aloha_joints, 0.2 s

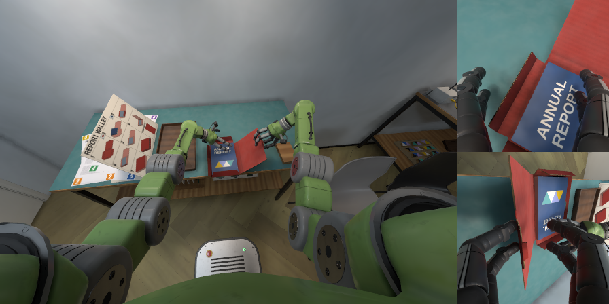R joints 19 21 57 14 83 -130 -58, 590 -217 145, -1 61 -79, -1 79 61, 40, tips 19 -28 146, 18 28 147, -18 28 147, -18 -28 147. L joints -6 42 17 15 65 -68 32, 708 -24 50, 28 -65 -71, -90 -44 5, 126, tips 18 74 147, 18 -74 146, -18 -74 146, -18 74 147. Torso joints 724. Base. Head -5 55. Camera 108 -8 780, 57 -5 -82, -9 -100 0
[-0.104, 0.734, 0.298, 0.257, 1.140, -1.190, 0.560, 1.00, 0.018, 0.074, 0.147, 0.018, -0.074, 0.146, -0.018, -0.074, 0.146, -0.018, 0.074, 0.147, 0.327, 0.368, 0.992, 0.241, 1.456, -2.269, -1.009, 0.32, 0.019, -0.028, 0.146, 0.018, 0.028, 0.147, -0.018, 0.028, 0.147, -0.018, -0.028, 0.147, 0.724, 0.000, 0.000, 0.000, -0.088, 0.959]

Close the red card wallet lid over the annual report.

[-0.103, 0.722, 0.313, 0.259, 1.140, -1.195, 0.565, 1.00, 0.018, 0.074, 0.147, 0.018, -0.074, 0.146, -0.018, -0.074, 0.146, -0.018, 0.074, 0.146, 0.327, 0.369, 0.991, 0.241, 1.455, -2.268, -1.009, 0.31, 0.019, -0.027, 0.146, 0.018, 0.028, 0.147, -0.018, 0.028, 0.147, -0.018, -0.028, 0.147, 0.724, 0.000, 0.000, 0.000, -0.090, 0.959]
